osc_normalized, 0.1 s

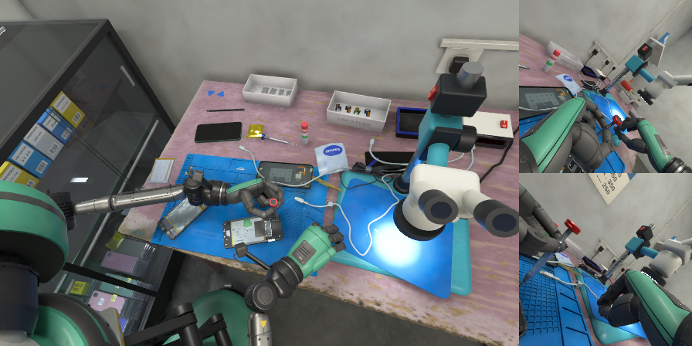R 514 85 49, 61 10 -79, 76 24 61, 0, tips 14 39 124, 22 48 125, 4 50 125, -12 51 122, -28 53 109. L 443 181 83, 29 -95 -14, -96 -29 0, 0, tips 19 -37 106, 19 -54 107, 6 -46 62, -10 -43 56, -22 -42 51. Camera 362 -77 694, 13 52 -84, 88 -45 -15

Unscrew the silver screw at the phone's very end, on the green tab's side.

[0.000, 0.000, 0.000, 0.000, 0.000, 0.000, 1.00, 0.000, 0.000, 0.000, 0.000, 0.000, 0.000, 0.000, 0.000, 0.000, 0.000, 0.000, 0.000, 0.000, 0.000, 0.000, 0.004, 0.005, 0.000, 0.001, -0.001, 0.087, 0.99, 0.000, 0.000, 0.000, 0.000, 0.000, 0.000, 0.000, 0.000, 0.000, 0.000, 0.000, 0.000, 0.000, 0.000, 0.000]
